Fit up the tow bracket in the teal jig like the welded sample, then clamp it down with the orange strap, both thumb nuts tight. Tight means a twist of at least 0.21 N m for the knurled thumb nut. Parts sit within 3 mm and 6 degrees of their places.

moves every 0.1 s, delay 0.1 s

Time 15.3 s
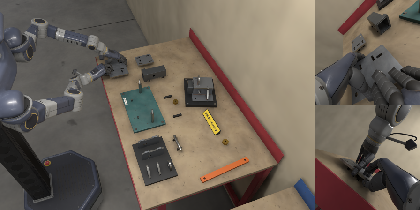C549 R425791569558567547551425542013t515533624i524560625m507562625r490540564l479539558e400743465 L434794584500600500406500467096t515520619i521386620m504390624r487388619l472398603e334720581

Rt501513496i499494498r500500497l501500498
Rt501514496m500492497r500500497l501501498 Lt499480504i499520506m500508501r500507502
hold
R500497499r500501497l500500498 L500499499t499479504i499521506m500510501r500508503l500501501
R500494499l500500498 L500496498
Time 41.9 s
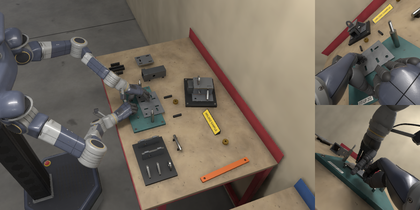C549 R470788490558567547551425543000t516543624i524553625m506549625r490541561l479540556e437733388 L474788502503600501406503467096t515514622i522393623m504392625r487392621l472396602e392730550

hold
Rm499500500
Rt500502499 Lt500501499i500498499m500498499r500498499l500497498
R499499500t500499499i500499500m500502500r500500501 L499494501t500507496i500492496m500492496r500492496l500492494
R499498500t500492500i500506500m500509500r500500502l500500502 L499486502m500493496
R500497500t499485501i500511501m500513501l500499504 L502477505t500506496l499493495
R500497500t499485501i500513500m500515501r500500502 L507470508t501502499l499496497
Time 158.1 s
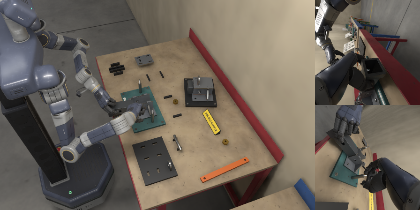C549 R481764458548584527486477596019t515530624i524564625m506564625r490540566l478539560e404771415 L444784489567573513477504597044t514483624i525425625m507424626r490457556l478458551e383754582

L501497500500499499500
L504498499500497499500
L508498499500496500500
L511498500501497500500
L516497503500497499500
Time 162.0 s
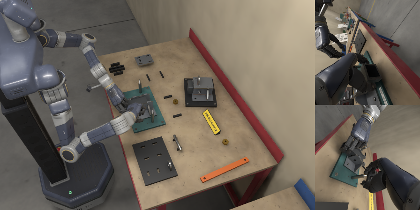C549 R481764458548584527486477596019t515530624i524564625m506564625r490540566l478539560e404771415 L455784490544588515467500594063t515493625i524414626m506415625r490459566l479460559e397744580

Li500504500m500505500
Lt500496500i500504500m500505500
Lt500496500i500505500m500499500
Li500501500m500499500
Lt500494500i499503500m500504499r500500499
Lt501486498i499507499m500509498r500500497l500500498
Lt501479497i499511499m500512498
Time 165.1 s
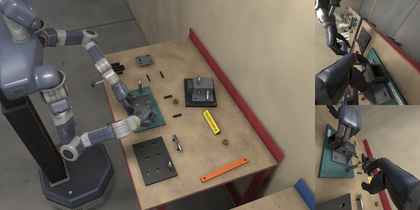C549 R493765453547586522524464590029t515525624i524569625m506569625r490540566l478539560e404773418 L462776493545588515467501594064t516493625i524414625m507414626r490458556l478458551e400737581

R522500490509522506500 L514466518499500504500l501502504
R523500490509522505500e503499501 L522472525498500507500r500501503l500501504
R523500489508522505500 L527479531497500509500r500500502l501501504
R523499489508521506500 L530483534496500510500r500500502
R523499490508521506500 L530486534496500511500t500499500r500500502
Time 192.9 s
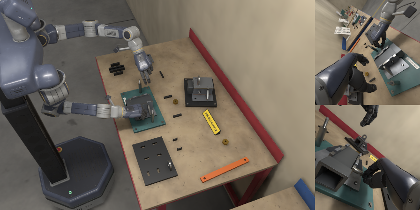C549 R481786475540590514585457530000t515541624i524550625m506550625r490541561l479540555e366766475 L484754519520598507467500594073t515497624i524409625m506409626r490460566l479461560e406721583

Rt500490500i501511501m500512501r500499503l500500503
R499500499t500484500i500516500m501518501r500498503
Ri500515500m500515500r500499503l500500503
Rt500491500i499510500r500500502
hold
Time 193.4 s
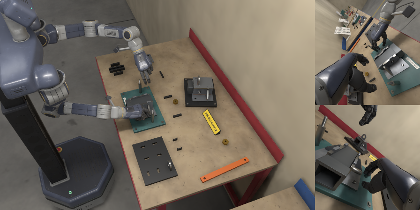C549 R482786474540590514585457530025t515527624i524566625m507567625r490539564l478540558e366767474 L484754519520598507467500594073t515497624i524409625m506409626r490460566l479461560e406721583

Rr500501502
Rl500499501
R499499502
R498499505500499500500
R498499509499498500500l501500500
R497499512499498500500e499498503
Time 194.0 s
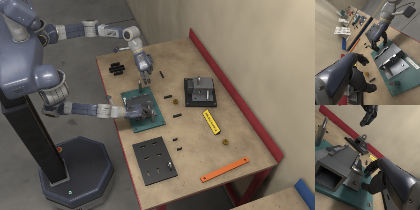C549 R481786475540590514585457530029t515525624i524569626m506569625r490540566l478539560e366767474 L484754519520598507467500594073t515497624i524409625m506409626r490460566l479461560e406721583

R497499513500498500500e498497504
R498499513500498499500e499498502
R498499510500498499500e499500501
R498500507500498500500e500500501
hold
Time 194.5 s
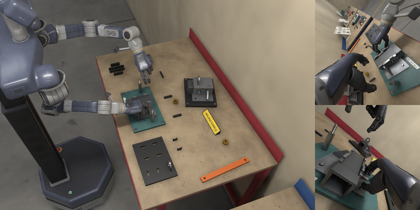C549 R481785483540590515584457534029t515525624i524569626m506569625r490540566l479539560e365765476 L484754519520598507467500594073t515497624i524409625m506409626r490460566l479461560e406721583

hold
hold
Rt500504500i500495500m500496500
Ri500494500
Rt500504500i500494499m500495500
Rt500504500i500494499m500495500
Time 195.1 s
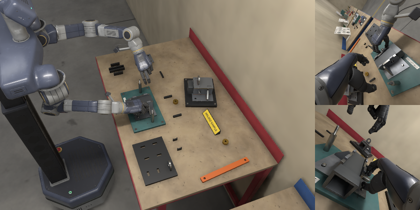C549 R480785483540591515584458535023t515527624i524565626m506566625r490540566l479539560e365765476 L484754519520598507467500594073t515497624i524409625m506409626r490460566l479461560e406721583

Rt500504500i500495500m500495500
Rm500495500
Rt500504500i500496500m500495500
Rt500499500i500499500m500495500
Rt500504499i500498499m500499499r500500499
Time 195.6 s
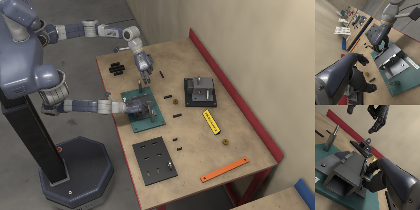C549 R480785483540591515584458535013t515531625i524559626m506560625r490540566l479539560e365765476 L484754519520598507467500594073t515497624i524409625m506409626r490460566l479461560e406721583

Rt501511497i499495498m500497498r500500497l500500498
Rt501518494i499493497m499495496
Rt501518494i498492497m499493497r500500497l501500497
Rr500500497
Rt502516495i498491497m500492497r500500497l501501497
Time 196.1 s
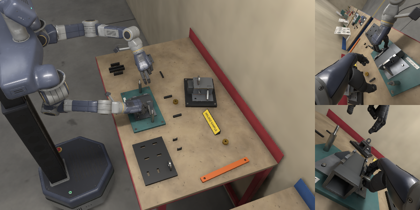C549 R480785483540591515584458535010t515533624i523558625m506559625r490540563l479539557e365765476 L484754519520598507467500594073t515497624i524409625m506409626r490460566l479461560e406721583

Rr500500497
Rr500500497l500500498
Rl500500498
Rm499493497r500501497l500500498
R499499500500501500500
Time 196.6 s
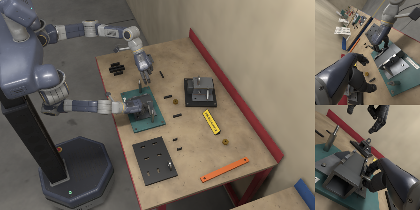C549 R480785483540591515584458535010t515533624i523558625m507558625r490540559l479540553e365765476 L484754519520598507467500594073t515497624i524409625m506409626r490460566l479461560e406721583

R498499500500503500500
R498499500500503500500r499501499l500501499
R498499500500502500500
R498499500500502500500
R498500501500502500500r500501499l500501499
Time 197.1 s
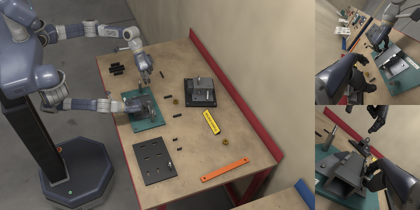C549 R480785483540591513585458531010t515533624i523558625m506559625r490542557l479541552e363763478 L484754519520598507467500594073t515497624i524409625m506409626r490460566l479461560e406721583

R498500501500502500500
R498500501500502500500
hold
R498500502501499500500
R498500503
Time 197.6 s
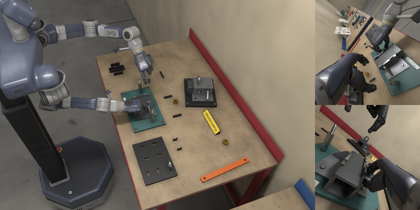C549 R480785483541591512586458529010t514533624i523558625m506559625r490542556l478542551e362762480 L484754519520598507467500594073t515497624i524409625m506409626r490460566l479461560e406721583

R498499504
R498499504500499500500
R498500505
hold
hold
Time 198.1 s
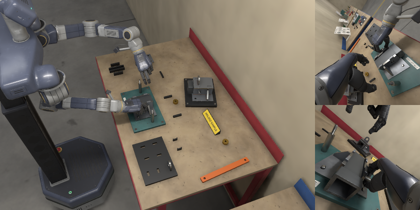C549 R480785484541591512586458530009t513533624i523557625m506558625r490542556l478542551e362762479 L484754519520598507467500594073t515497624i524409625m506409626r490460566l479461560e406721583

Rt505516495i499493498
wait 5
Rt506516495m500493497
hold
hold
R498498501
R499498499
R499499499502500500500
R500500499503502501500
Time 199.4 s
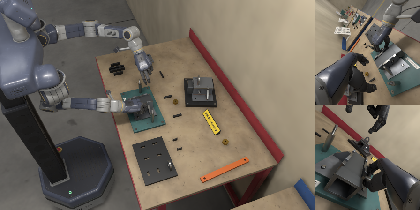C549 R480786484540591513586458530009t514534624i523557625m506558625r490542556l478542551e363762479 L484754519520598507467500594073t515497624i524409625m506409626r490460566l479461560e406721583

R500501499503502501500
R499501499503502500500
R499500499502501500500
Ri499491497m500494498
R499498500t503510497i499492497m500496498
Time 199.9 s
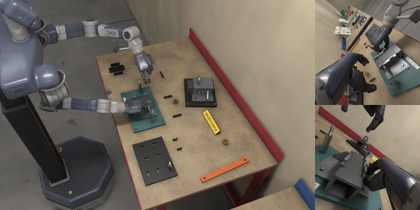C549 R480786484540590517587457525002t516538623i523556625m506555624r490542556l478542551e363762479 L484754519520598507467500594073t515497624i524409625m506409626r490460566l479461560e406721583

Rt502507498i499494498m500498499
hold
hold
Rt502509497
hold
R498497500
hold
hold
Ri499494498
hold
Rt501509497
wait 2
R498497500t501504499i500497499m500499500
R499496500t501500500i500499500m500499500
R499496500499500502500t500499500i500502500m500501500
R499497500498499504500t500498500i500503500m500503500
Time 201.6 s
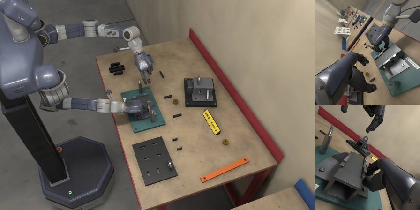C549 R480786484538591516587459526007t515534624i524556625m506555625r490542556l478542551e364762480 L484754519520598507467500594073t515497624i524409625m506409626r490460566l479461560e406721583

R499498500497499506500t500498499i500504499m500504499
R499499499495498508500t500495500i500508500m500508500r500499502l500499501e517502508
R499500499495498509500t500494500m500509500r500497503l501497503
R500500499495499508500t500494500i500506501m500507501r500498506l501498505
R500500499496499507500t500498500m500503501r500499504e516507499
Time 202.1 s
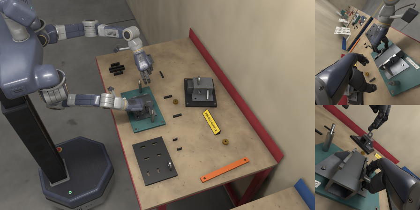C549 R480785484526596510591472531022t515528624i524564625m506565624r490540558l479540553e370763483 L484754519520598507467500594073t515497624i524409625m506409626r490460566l479461560e406721583

R499500499498499505500t500501500i500501500m500500501r500500503l500500502
R499500499499499503500r500500502l500500502e507505495
Rr500500502e503504496
Rr500500502l500500502
Rr500500502l500500502
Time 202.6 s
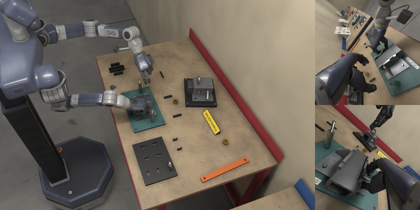C549 R480786483519598507592479533023t515528624i524566625m506566625r490540563l479539557e375766482 L484754519520598507467500594073t515497624i524409625m506409626r490460566l479461560e406721583

Rr500500502
Rr500500502l501500502
hold
hold
R499500499
R500501499
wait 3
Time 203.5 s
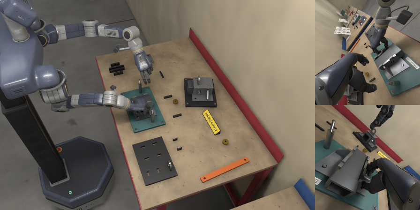C549 R480786483520598507592479533023t515528624i524566625m506566625r490540566l479539560e375766481 L484754519520598507467500594073t515497624i524409625m506409626r490460566l479461560e406721583

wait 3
R499499497501500498500
R499499493501500495500
R500500489502500493500
R500500486503500492500
R500499485503500491500
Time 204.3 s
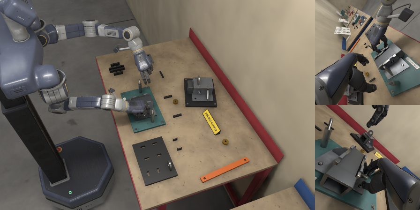C549 R481786479529595510590469532023t515528624i524566625m506566625r490540566l479539560e371767478 L484754519520598507467500594073t515497624i524409625m506409626r490460566l479461560e406721583

R500499485503500491500
R500500488503500492500
R500500491502500495500
R500500495501501498500
hold
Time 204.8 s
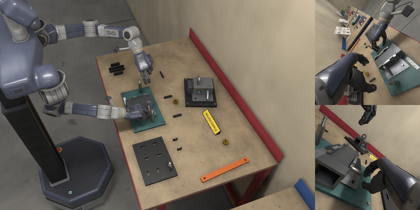C549 R482786473540591514585458530023t515528624i524566625m506566625r490540566l479539560e367767475 L484754519520598507467500594073t515497624i524409625m506409626r490460566l479461560e406721583

R499500500500500500500
Rt500503500i500496500m500495500
Rt500504500i500495500
Ri500495500m500494500
Rt500503501i500495500m500494500
Rt500503501i500495500m500494500
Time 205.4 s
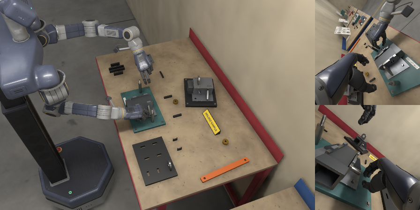C549 R482786473540591514586458530014t515531624i524561625m506560626r490540566l479539560e367767475 L484754519520598507467500594073t515497624i524409625m506409626r490460566l479461560e406721583

Rt500504500i500495500m500494500
Rt500506500i500495500m500494500
Rt500506500i500495500m500495500
Rt500505500i500495500
Rt500506500
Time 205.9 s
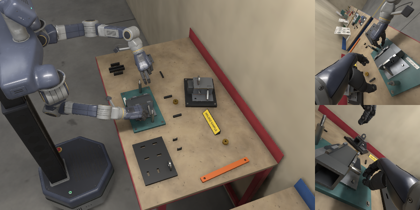C549 R482786473540591514586458530001t515537625i524554626m507552626r490540566l479539560e367767475 L484754519520598507467500594073t515497624i524409625m506409626r490460566l479461560e406721583

R499499500t500505499i499497499m500498499l500500499
R498499502t500509497i499495498m499496498r500501498l500500498
R497499504t500507497r500500497l500500497
R497500504t500504499i500498500m500498499r500500497
R498500503t500504499r500500497l500500497
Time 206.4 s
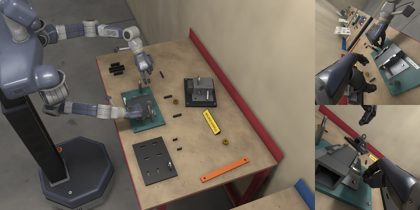C549 R481785474540591514586458530000t515542624i524550625m506550625r490540565l479539558e367766476 L484754519520598507467500594073t515497624i524409625m506409626r490460566l479461560e406721583

R498500502t500504499i499498499l500501498
R498500502t500503499i499498499m500499499l500501499
R498500501r500501500l500500501
R498500502t500504498
R498499503
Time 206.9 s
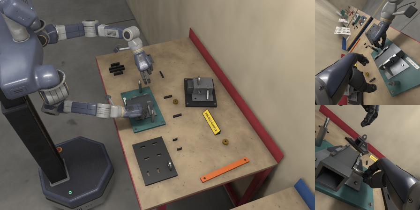C549 R481786476540591514586458530000t515541625i524550625m507550625r490541562l478540556e365765477 L484754519520598507467500594073t515497624i524409625m506409626r490460566l479461560e406721583

R498499504m499498499l501500500
Rr500500499l501501499
hold
Rm500498499
hold
hold
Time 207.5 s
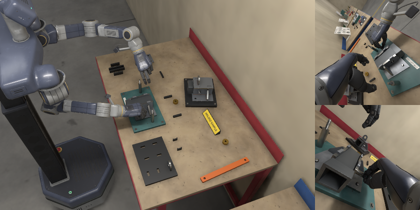C549 R481786477540591514586458530000t515541624i523550625m506550625r490541561l479540555e365765477 L484754519520598507467500594073t515497624i524409625m506409626r490460566l479461560e406721583

R498500502
R497500504e498496505 L498500501t500505500i500496500m500496500
R496499507e497495507 L497501506t500513500i500487500m500487500
R496499509l500500499e496495506 L494503514500499501500t500514499m500486500e493501509
R497499509 L490506526499499502500e487504515
R497499506 L487509536499499502500i499498499e481508519
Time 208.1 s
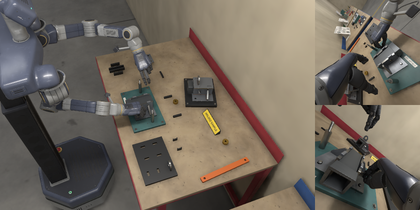C549 R479786481540591514586458530000t515541624i523550625m506550625r490541561l479540555e363762480 L482755524519598507466500594096t515510624i524397625m506396626r490460566l479461560e403722587

R498498500t501500500i500502500m500502500r500500501l500500501 L484511540499499502500e477510520
R498495493t500493500i501510501m500509500r500500502 L484512542499498503500i500497499
R498489484t500488500i502513500m500513500r500498503l500500503 L484512542499498503500
R498483477i500512500m500512501r500499503l500500502 L484512542499499503500
R499478472 L484511542500499503500e479505513
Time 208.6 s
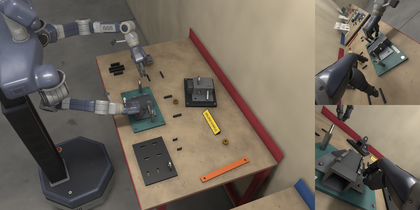C549 R479783478540591514585458530007t515536624i524558626m506558625r490541563l479540556e363763479 L475761545515599505464501593096t515512623i524397625m506394626r490460566l479461560e392728595

R501477468499499502500m500503500r500500502l500500501 L484511542500498503500e479504512
R509483465498498505500r500500502 L484511542499498503500e481504510
R517492464497498507500 L485512542499499503500e483504508
R521500464497498508500l501499502 L486511540499499503500e485503506
R522504464497498509500 L486510537499498503500e488502505
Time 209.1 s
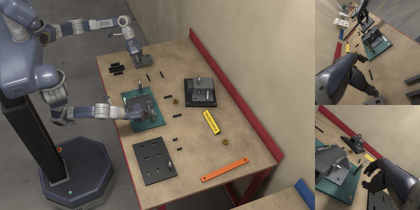C549 R482774461534593512587464533020t515529624i524565626m506565625r490540566l478540558e380775462 L466768569509600503461501592096t515512623i524396625m506394626r490460566l479461560e379731602

R524503463496498509500l500499501e539500420 L485510538500498503500e489500505
R526502462496498509500 L484511541500499503500e491498505
R528502462496498509500 L484511543499499503500
R528503461496498509500 L485512543499498503500
R526502462496497509500 L485511541
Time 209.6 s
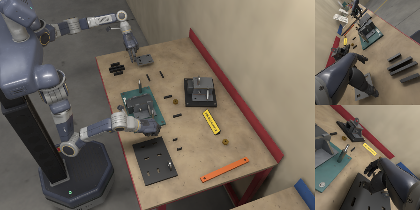C549 R496776440515599506591484539021t515529624i524565626m506565625r490540566l479539560e402774421 L457774591504600501459500591096t515512623i524396625m506394626r490460566l479461560e373731604

R525501464496497508500 L485510539500499502500
R519501472497498506500 L488508531500499502500
R512501481498499504500 L491505520500499502500e504493502
R506500490499500502500 L495503511
L498500504500500500500
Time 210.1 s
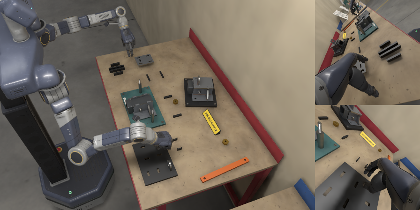C549 R508778423501600500590499543021t515529624i524565626m506565625r490540566l478539560e417763406 L450780610500600500456500590096t515512623i524396625m506394626r490460566l479461560e372729605

R499499499
L499499499
hold
B505498494
B517493482
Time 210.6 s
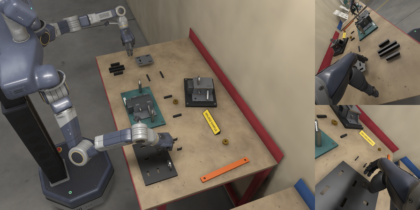C549 R508778422500600500590500543021t515529624i524565626m506565625r490540566l478539560e418763405 L450780611500600500456500590096t515512623i524396625m506394626r490460566l479461560e374729605

B528488470
B532486465
B528488469
B517493482
R493495500
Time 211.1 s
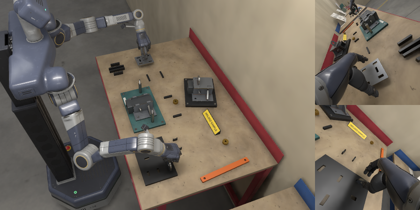C549 R518779407500600500594500533021t515529624i524565626m506565625r490540566l478539560e424763400 L479781600499600500466500594096t515512623i524396625m506394626r490460566l479461560e400729603

hold
hold
hold
hold
hold
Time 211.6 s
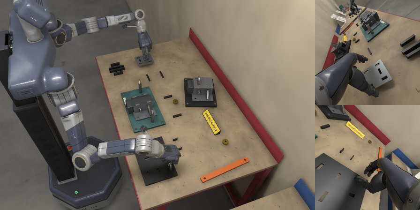C549 R516777406501600500595499533021t515529624i524565626m506565625r490540566l478539560e425763399 L478780600500600500466500594096t515512623i524396625m506394626r490460566l479461560e402729603

hold
hold
hold
hold
R499505500 L499504499
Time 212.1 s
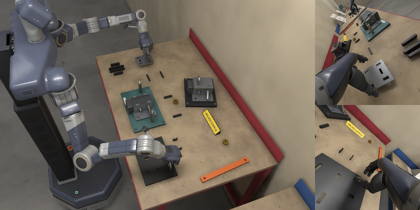C549 R516778406501600500595500533021t515529624i524565626m506565625r490540566l478539560e425763399 L479780600500600500467500594096t515512623i524396625m506394626r490460566l479461560e402729603

R498511500 L498508499
R498517499 L497513499
R497521499500500501500 L497517499500501500500
R498521500 L498518499
R499518500 L499515500
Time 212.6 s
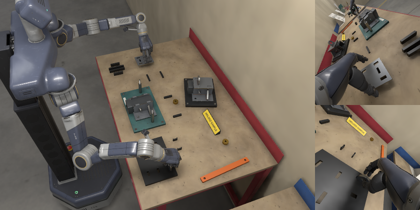C549 R516785406500600500595500533021t515529624i524565626m506565625r490540566l478539560e423765402 L479786599500600500467500594096t515512623i524396625m506394626r490460566l479461560e402732602

R499513500 L499510500
R499508500 L498506500
hold
L499500500
Lt500492501i500504500m500504499
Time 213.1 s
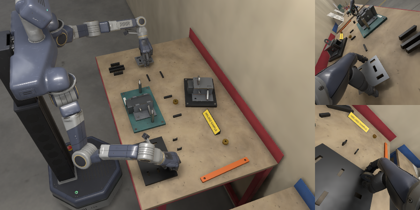C549 R516791406499600500595501533021t515529624i524565626m506565625r490540566l478539560e421767404 L479791599500600500467500595096t515512623i524396625m506394626r490460566l479461560e402734600

Lt500491501i500504500
Lt500492501i500503500m500504500
Lt500494500i500496498m500506500
Lt500499500
Lm500505500
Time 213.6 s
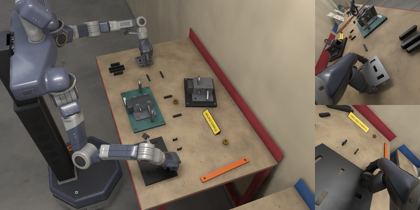C549 R516791406499600500595501533021t515529624i524565626m506565625r490540566l478539560e421767404 L479791599500600500467500595088t515504624i523401626m506400625r490460566l479461560e403734600

Lt500498500m500501500
Lt500485501i500502500m500506500r500499499l500500499
Lt501472500i500508502m500512500r500500497l501500497
Lt502463498i499513502m500517499
Li499513502r500500497l501499497
Li499514502m500518499r500500497l501500497
Lr500500497
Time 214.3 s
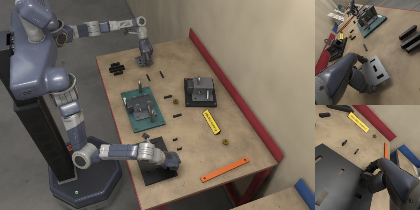C549 R516791406499600500595501533021t515529624i524565626m506565625r490540566l478539560e421767404 L479791599500600500467500595083t515501624i523401626m506404625r490460563l479461557e403734600

Lt502464497r500500497l500500498
hold
Lr500499497l500499498
hold
L499500499
Lr499499499l500499499
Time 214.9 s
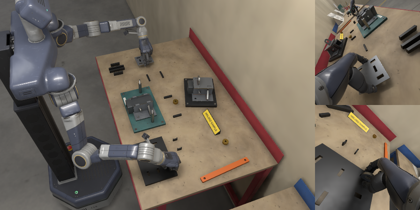C549 R516791406499600500595501533021t515529624i524565626m506565625r490540566l478539560e421767404 L479791599500600500467500595083t515501624i523402627m506404625r491459558l479460552e403734600

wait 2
Rt500504500i500494500m500495500 Lr500499499l500499499
hold
Ri500494499m500495500
Rt500503500i500494499m500495500
Rt500503500i500495500m500495500
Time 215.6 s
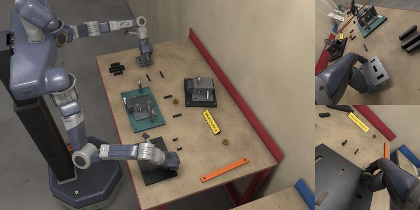C549 R516791406499600500595501533011t515533624i524559625m506560625r490540566l478539560e421767404 L479791599500600500467500595083t515501624i523402627m506404625r490458556l478458551e403734600

Rt500503500m500495500
Rt500503500i500502500m500495500
Rt500503499i499498499m500499499r500500499
Rt501509497i499494498m500496497r500500498l500500498
Rt501515494i498491497m499493495r500500497l501500497
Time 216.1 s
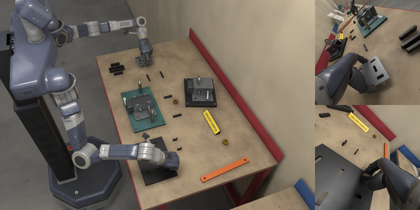C549 R516791406499600500595501533006t515535624i524556625m506556626r491540566l478539560e421767404 L479791599500600500467500595083t515501624i523402627m506404625r490458556l478458551e403734600

Rm499492496r500500497
Rt501514495i498491497m499492496r500500497l501501497
Rr500500497
Rr500500497l500500498
Rr500500497l500500498
